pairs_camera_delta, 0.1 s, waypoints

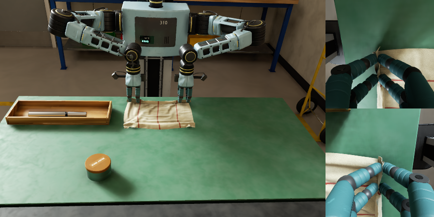R -130 -44 1283, -4 83 55, -3 -55 83, 0, tips 18 -4 131, 19 10 131, -19 5 132, -19 -10 132. L 96 -42 1295, -4 83 55, 4 55 -83, 0, tips 19 4 132, 19 -10 132, -19 -9 132, -19 5 132. Base. Camera 706, 4 -83 -56

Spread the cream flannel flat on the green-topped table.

R: position x=-1 y=+2 z=+8 rotation rx=+0.1 ry=+0.0 rz=+0.0 grip=+1 thumb thumb_x=+1 thumb_y=+32 thumb_z=-24 index index_x=+0 index_y=-44 index_z=-38 middle middle_x=+0 middle_y=-42 middle_z=-40 ring ring_x=+0 ring_y=+46 ring_z=-40 | L: position x=-1 y=+1 z=+7 rotation rx=+0.3 ry=+0.0 rz=+0.1 thumb thumb_x=+0 thumb_y=-32 thumb_z=-25 index index_x=+0 index_y=+45 index_z=-40 middle middle_x=+0 middle_y=+45 middle_z=-41 ring ring_x=+0 ring_y=-44 ring_z=-43 | base forward=+0 left=+0 turn_left=+0.0
